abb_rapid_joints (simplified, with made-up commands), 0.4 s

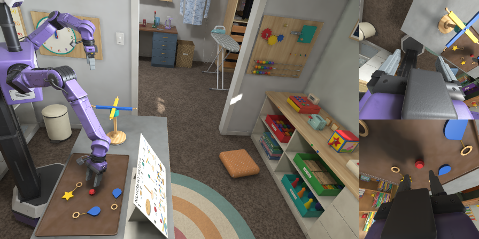R joints 125 44 -31 83 -11 -44 -50, 284 -646 90, -29 -15 -94, 46 -89 0, 50. L joints 132 3 77 80 97 110 -144, 415 -54 454, 0 0 -100, 0 -100 0, 94. Torso joints 816. Base. Camera 230 -1433 992, 45 70 -56, 88 -47 12
T_ROB_R: MoveAbsJ [125.0,44.4,-31.5,83.1,-11.2,-44.0,-50.2], v10, fine, tool0;
T_ROB_R: g_MoveTo 49.8;
T_ROB_L: MoveAbsJ [132.0,3.2,76.8,79.8,97.2,109.7,-144.2], v10, fine, tool0;
T_ROB_L: g_MoveTo 94.0;
Set_torso [816.4];
Set_base [0.0,0.0,0.0];

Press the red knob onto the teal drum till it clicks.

T_ROB_R: MoveAbsJ [121.1,43.7,-29.1,82.1,-11.9,-42.7,-49.5], v60, fine, tool0;
T_ROB_L: MoveAbsJ [131.4,5.4,76.1,80.6,97.0,109.3,-145.4], v30, fine, tool0;
